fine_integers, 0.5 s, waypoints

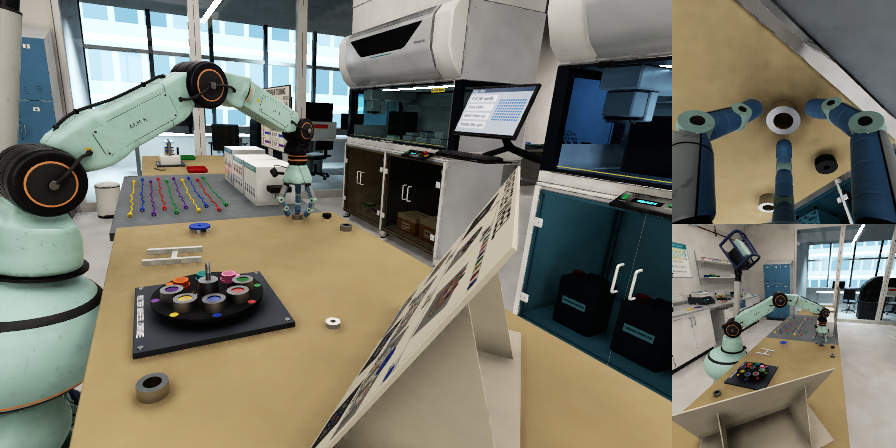R 615 125 25, 1 0 -100, 99 -13 1, 48, tips 0 -33 146, 28 16 147, -28 16 146. Base. Camera -86 -878 328, 63 73 -27, 76 -65 4
61478,12460,2490,23565,20732,79,4848,0,-3254,14632,2801,1600,14685,-2766,1593,14630,0,0,0

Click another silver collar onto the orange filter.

61492,12424,1819,23560,20726,102,3971,0,-2854,14632,2301,1300,14685,-2366,1393,14630,-1,1,-3
